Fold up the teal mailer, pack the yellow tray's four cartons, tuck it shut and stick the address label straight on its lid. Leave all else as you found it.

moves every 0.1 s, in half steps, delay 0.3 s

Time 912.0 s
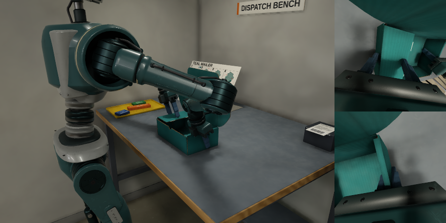C519 R539624495531593518550500414010e534546416 L507609541528595488544476413065e437531593

L507544517521496492500e518518484
L500538515507500496489
L496530516500500500500
L494520516499500502479
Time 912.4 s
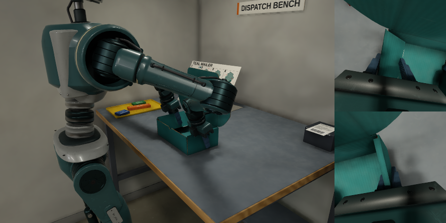C519 R539624495531594518550500414010e534546416 L510617544533593519550500413049e448534587

R501536502 L493514519
L490508524501498502467
L493506519
hold
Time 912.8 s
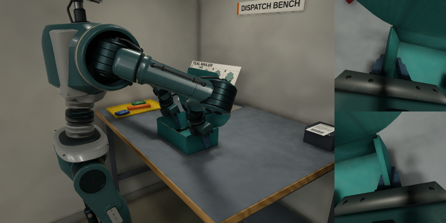C519 R539624495531594518550500414010e534546416 L509620545533593518549499413030e447536587

L500502506
hold
hold
L500510506501502502497
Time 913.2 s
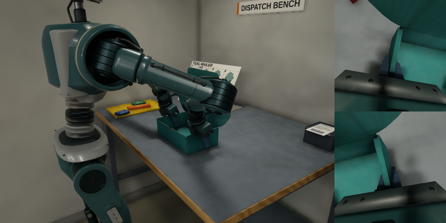C519 R539624495531594518550500414010e534546416 L507621547533593519550500414009e445536588

L500520506
L500530506
L500542506
L500552506
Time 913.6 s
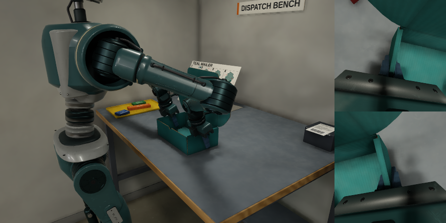C519 R539624495531594518550500414010e534546416 L507621548533592520551500414009e445537588

L499552504497502503505
L499546504
L499542504498504501500
hold
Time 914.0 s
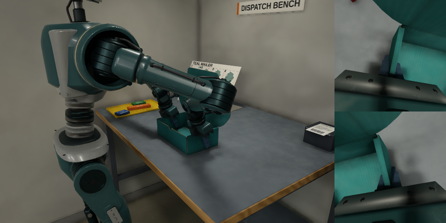C519 R539624495530594518550500414010e534546416 L508623548533592520551500414009e445538587

hold
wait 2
R501518502503500495514 L502518506502504499514e500502500
R501500502503500495521 L502502506502504499521e501492502
R501488502 L502488506501502498500
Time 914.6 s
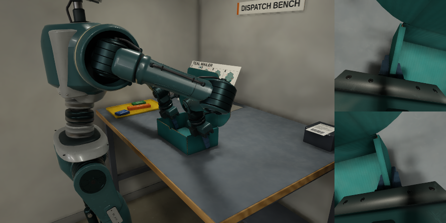C519 R539624495530594518550500414010e534546416 L507624548532593519551500414009e445539587

R501480504 L502480506
R502484501
R502494499 L502494499
hold
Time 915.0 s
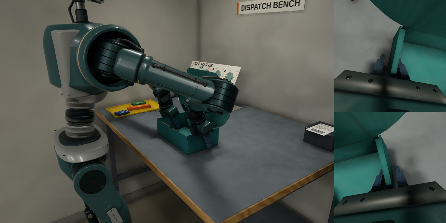C519 R539621495531593519550500414031e535545415 L507622548531593519550500414030e445536588

hold
hold
hold
hold
R500504500 L499504498
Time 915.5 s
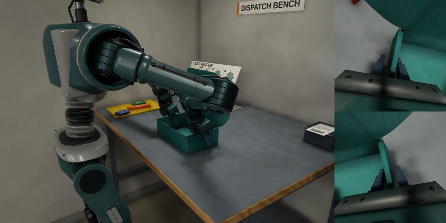C519 R539620495532593519550500414031e535545415 L507621548532593519550500413030e444536588

hold
R500502500
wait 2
R500470500 L500468500
R500436500e511466495 L500432500
R500410500500502500500e514452492 L501404502e490444517
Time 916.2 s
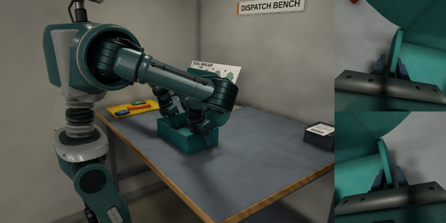C519 R539621495532593519550500414031e535545415 L507621548532593519550500413030e445536588

R501406496501500502500e511452487 L496404507e484442517
R503426472500492506500 L482428530499502502500e461448525
R505452443499482511500 L464460558496504507540
R504478418501472516500 L451486578494504510500
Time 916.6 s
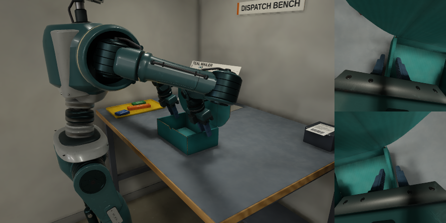C519 R539607495533593519550500413031e536539414 L507607548533593519550500413030e443530590

R502492406502466520500 L446498590494502510500
R500502398502462522500 L444506595496504509500
R499504401500460523500 L446508594496504509500
R497508407500462523500 L446510594496504509500e422490512
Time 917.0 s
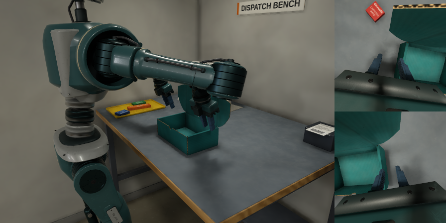C519 R539598479518595524564507424031e533530393 L498599563528595515548500412053e426521598

R497508422502464520500 L446512594496502509500
R497506453502476514500 L444514595496502509500
R499502482 L444516595496504509500
R499502498 L444518595496504509500
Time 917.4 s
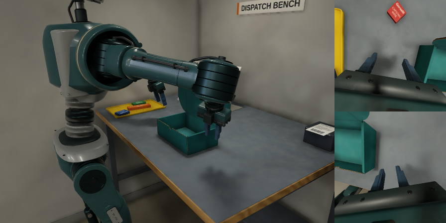C519 R539599461497596527580519444031e523526375 L487601583522597512545500411070e409520601

R500502500 L444516595496504509500
L445516592496504509500e466496497
L443518591496504509500
L443518591496504509500
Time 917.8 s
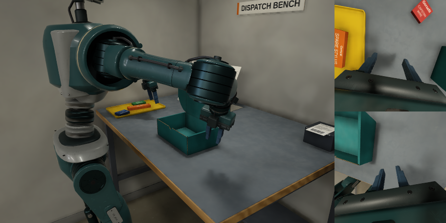C519 R539599458493596527582521447031e522526374 L475604603516598508543500410070e397521600

L441520592495504512500
L440518588495504512500
L439518584495504512500
L442514573497504511500
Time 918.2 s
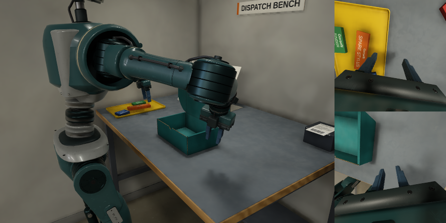C519 R539599458493596527582521447031e522526374 L465607619510599505541500409070e393520600

L452512557497504511500
L472508533
hold
hold
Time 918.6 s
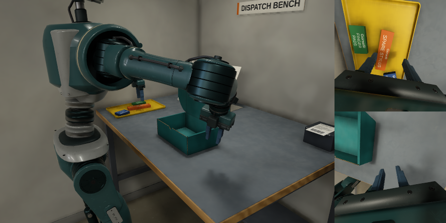C519 R539599458493596527582521447031e522526374 L453610636502600501538500407070e393522600

hold
L500500500
hold
L498498501
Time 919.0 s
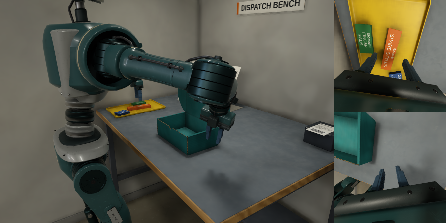C519 R539599458493596527582521447031e522526374 L451611638500600500537500407070e394523600

hold
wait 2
L501522502
L499544502500502500500e524508504
L498556501
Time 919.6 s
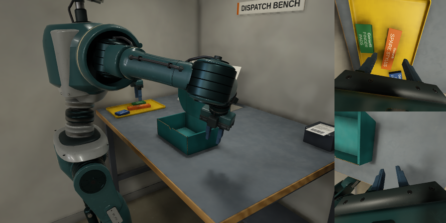C519 R539599458493596527582521447031e522526374 L450611639500600500537500407070e394523600

L499554502
L498548501
L500536500
L500518500
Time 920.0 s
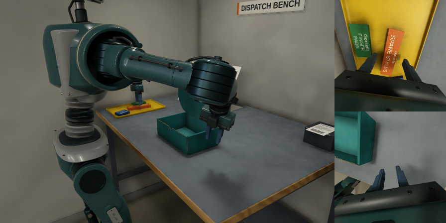C519 R539599458493596527582521447031e522526374 L450621639500600500537500407070e399526600

hold
L500500500
L500500500500500500460
L500500500500500500460
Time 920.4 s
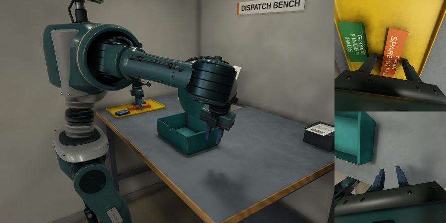C519 R539599458493596527582521447031e522526374 L450626639500600500537500407070e401528600

L500500500500500500460
L500500500500500500460
L500500500500500500460
L500500500500500500460
L500500500500500500490
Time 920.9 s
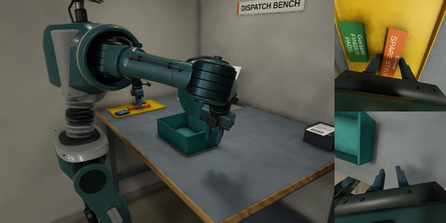C519 R539599458493596527582521447031e522526374 L450626639500600500537500407047e401528600

L500500500500500500490
L500500500500500500490
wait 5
L503470495
L507440488500504500500
L517432464500512500500
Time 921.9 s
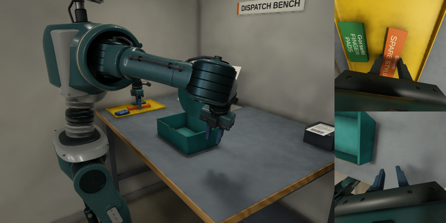C519 R539599458493596527582521447031e522526374 L450626639500600500537500407038e401528600

L526444439498522501500
L535456419498528501500
L541464409500530500500e494480502
L543470403500532500500e504484501
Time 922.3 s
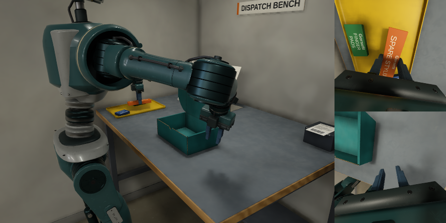C519 R539599458493596527582521447031e522526374 L453614632500600500529500404038e394523600

L543472403498532501500
L543474403498530501500
L544476405500528500500
L545476402500530500500
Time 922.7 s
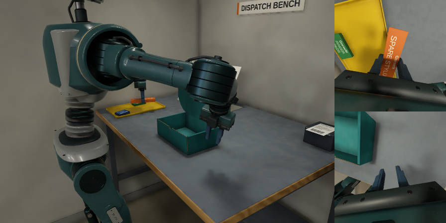C519 R539599458493596527582521447031e522526374 L461607615500600501509501400038e393520600

L545480402498530501500e547492505
L545482402498528501500e556490501
L546482404500528500500e563492501
L547484402500528500500e570492497
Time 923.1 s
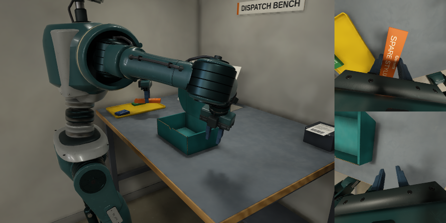C519 R539599458493596527582521447031e522526374 L470602595500600500488500401038e398519600

L547486402498528501500e579494492
Re503496503 L546488404498528501500e582494489
L546488404500530500500
L547490402499530498500
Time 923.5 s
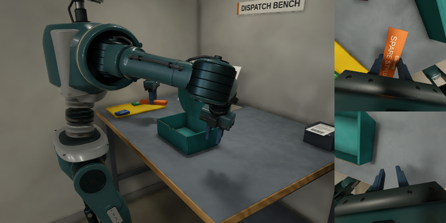C519 R539599458493596527582521447031e522526374 L480599572500600500466500406038e416517600

L549494403499530498500
L551496402500530500500
L550498405500530500500e591502455
L552500406498532501500e588500450
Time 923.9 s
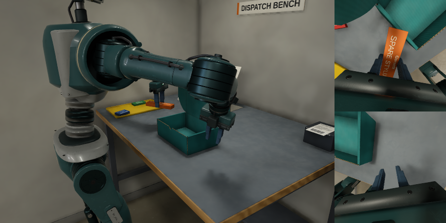C519 R539599458493596527582521447031e522525374 L489597554500600500449500414038e429517597

L552502406498532499500e587504440
L555506408499534498500
L554514410500534500500
L549528422500532500500
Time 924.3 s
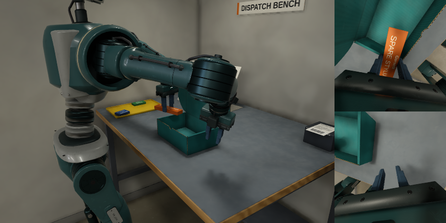C519 R539599458493596527582521447031e522525374 L501597531500600500429500430038e453517585

L537548440499526498500
L520574469499514498500
L507594490e512550476
L501592502e505548482
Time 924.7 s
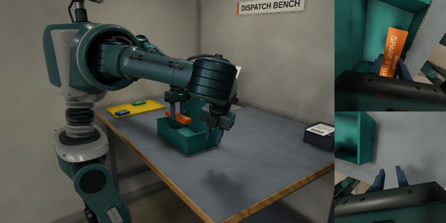C519 R539599458493596527582521447031e522525374 L511602515499600500415500448038e466523571

L499578502e502542485
L500556500
L500540500500500500514
L501520502500500500513
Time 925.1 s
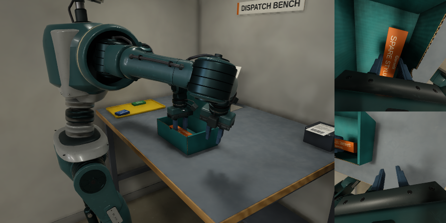C519 R539599458493596527582521447031e522525374 L512621514500600500414500449038e468533567

hold
hold
L500500500
hold
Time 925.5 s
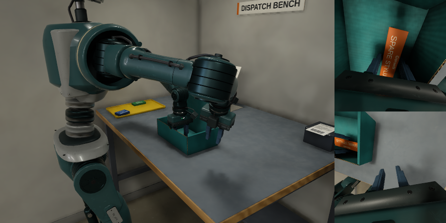C519 R539599458493596527582521447031e522525374 L512626514500600500414500449051e468537565

hold
L500464500
L500426500
L500398500
L495396505e494436523
L486412523e482442532
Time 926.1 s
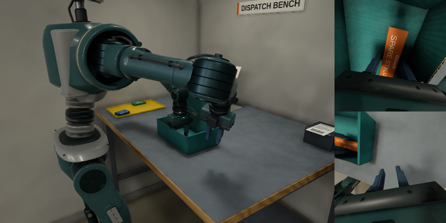C519 R539599458493596527582521447031e522525374 L512624514500600500414500449051e468535566

L474436547502500501500e467454545
L458468572e451472555
L446490590503500503540e437482564
L441500600503500503540e425484565
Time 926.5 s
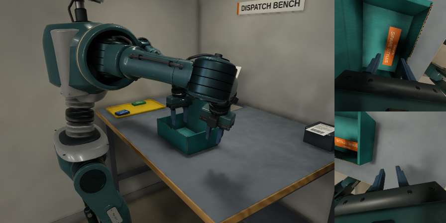C519 R539599458493596527582521447031e522525374 L511603515500600500414500449051e466523572

L443502601505500503540
L446502603505498503540
L444504603505498505537
L448504604505500505500
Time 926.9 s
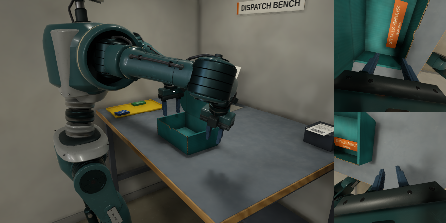C519 R539599458493596527582521447031e522525374 L500599533499600502414500449064e453518584

L451504605505500505500e418492534
L453506607507500504500e426490525
L453508607507498504500e427492521
L456508608507498504500
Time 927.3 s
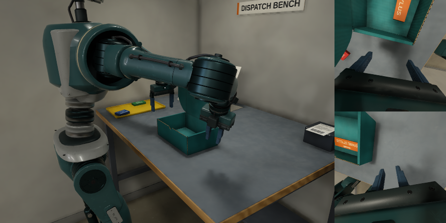C519 R539599458493596527582521447031e522525374 L488600557496600506414500449105e431516596

L458510609507498504500
L460512609507500504500
L460512609505500505500
L460512609505500505500e455498502
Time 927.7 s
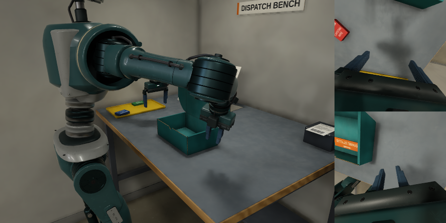C519 R539599458493596527582521447031e522525374 L479601580494599510415500448110e417516600

L462512608507498502500
L462512608507498502500
L460512607505498503500
L460514607505500503500
